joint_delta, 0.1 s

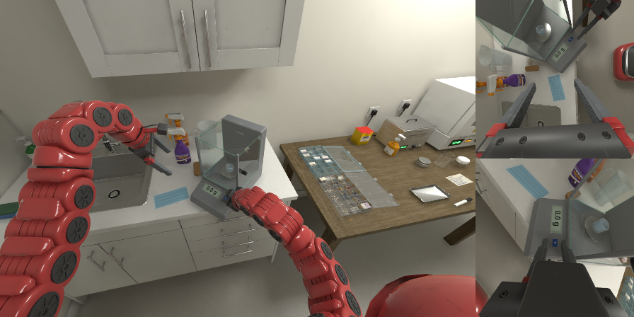R joints -12 6 26 30 51 -27 -15, 663 -67 112, 67 28 -69, 65 -66 37, 26. L joints 57 31 -34 11 17 -37 111, 698 121 313, 30 -32 -90, -95 -4 -30, 80. Torso joints 788. Camera 168 -16 753, 74 -15 -66, -20 -98 0

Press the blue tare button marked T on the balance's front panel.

R654502467537593470514533 L500500500500499500500500
